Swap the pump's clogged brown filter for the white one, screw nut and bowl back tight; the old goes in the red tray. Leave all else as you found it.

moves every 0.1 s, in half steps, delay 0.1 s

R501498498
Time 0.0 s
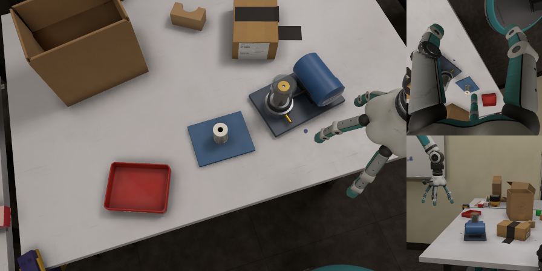C567 R564645303500600500408500461158t500410647i585472647m553573647r447573647l415472647e583502243

R499498502500514500500t500504500i496501500m498497500r502497500l504501500
R494496508500536500500t500507500i493502500m496494500r504494500l507502500
R489494517500564500500t500510500i491503500m494492500r506492500l509503500
R484494523500588500500t500510500i491503500m494492500r506492500l509503500
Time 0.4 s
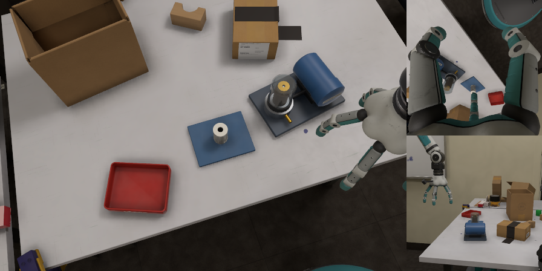C567 R563645305500600500401500486149t500418647i578474647m548567647r452567647l422474647e582503244

R481494528500600500500t500508500i490503500m494492500r506492500l510503500
R478494533502602501500t500506500i490503500m494492500r506492500l510503500
R475492537502600501500t500505500i490504500m494491500r506491500l510504500
R474494538500600500500t500506500i490504500m494491500r506491500l510504500
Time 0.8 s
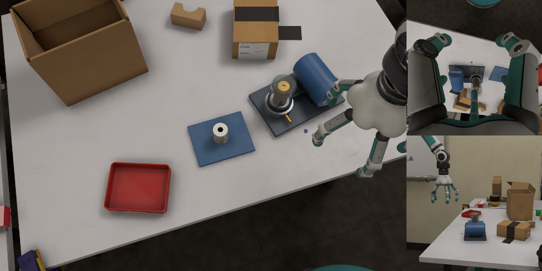C567 R558644312500600500418500557125t500427647i566478647m541556647r459556647l434478647e580505247

R472494541500600500500t500507500i490504500m494491500r506491500l510504500
R471496543500602500500t500508500i489503500m493491500r507491500l511503500
R471496543502604501500t500508500i489503500m493491500r507491500l511503500
R471498543502606501500t500508500i491503500m494492500r506492500l509503500
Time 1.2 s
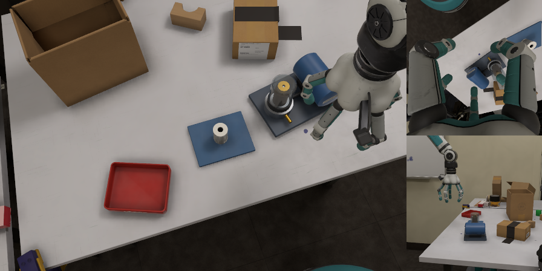C567 R551643321501600500479500598101t500437647i553483647m533545647r467545647l447483647e577510253

R471498543502606501500t500508500i496502500m497496500r503496500l504502500
R471498543502604501500t500508500i497501500m498498500r502498500l503501500
R471500543502604501500t500504500
R471500543500606500500t500505500
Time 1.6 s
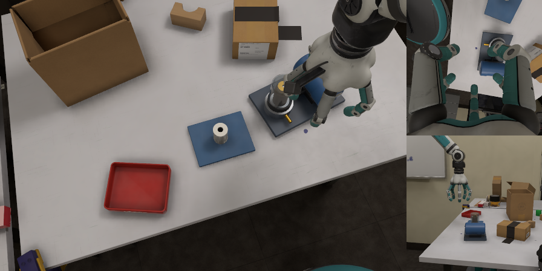C567 R544643331500600500553500585088t500446647i548484647m530541647r470541647l452484647e573515258

R472502541500606500500t500505499i492502498m495493498r505493498l508502498
R472502541502606501500t500502500i499500500m500499500r500499500l501500500
R473504540502604501500t500501500i501500500m501501500r499501500l499500500
R475506537502604501500
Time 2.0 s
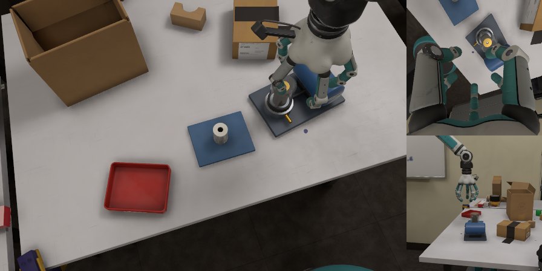C567 R538644340500600500597500523082t500449647i546485647m528539647r472539647l454485647e570522264

R478508533502606501500
R481508528502606501500
R483508525500604500500
R487510520500596500500
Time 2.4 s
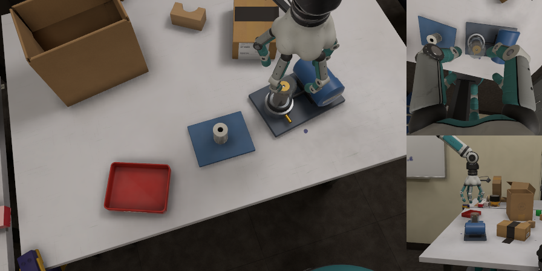C567 R533646347500600500585500448084t500450647i547485647m529541647r471541647l453485647e567528268

R491514513502576501500
R497516508502552501500
R501516503500524500500
R502512501
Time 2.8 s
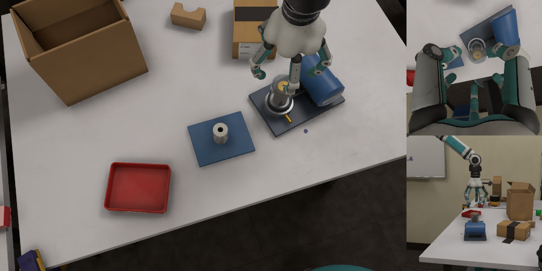C567 R531650349500600500558500418084t500450647i547485647m529541647r471541647l453485647e566532270

R503506499
hold
hold
hold
R501498498
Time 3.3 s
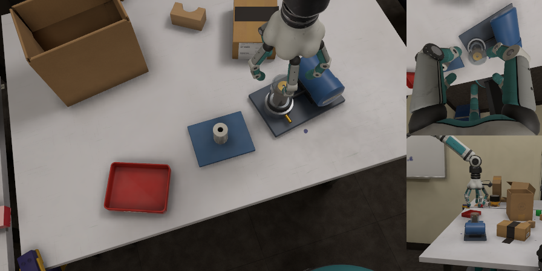C567 R531651349500600500558500419084t500450647i547485647m529541647r471541647l453485647e566533270

hold
R502496497
hold
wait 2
R509512501t500503500i497501500m498497500r502497500l503501500
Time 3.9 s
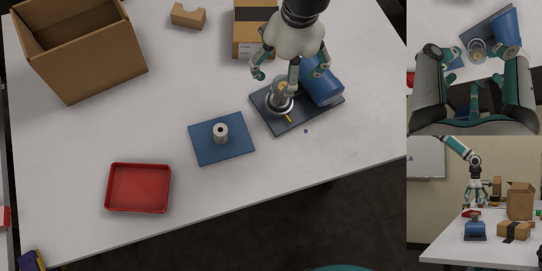C567 R531651349500600500558500419084t500450647i547485647m529541647r471541647l453485647e566532270

R514530500500502500500t500505500i495501500m497496500r503496500l505501500
R514548500t500505500m497496500r503496500
R512558501t500506500i495501500m497496500r503496500l505501500
R507560500t500506500i495502500m497496500r503496500l505502500
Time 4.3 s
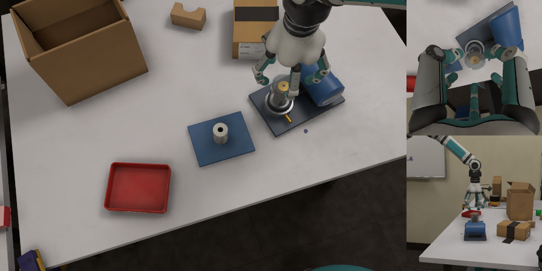C567 R534660349500600499557499418074t500455647i542486647m526536647r474536647l458486647e565537273

R503554499t500506500i495502500m497496500r503496500l505502500
R501542498502502501500t500506500i495502500m497496500r503496500l505502500
R501530498t500506500i495502500m497496500r503496500l505502500
R501514498t500506500i495502500m497496500r503496500l505502500
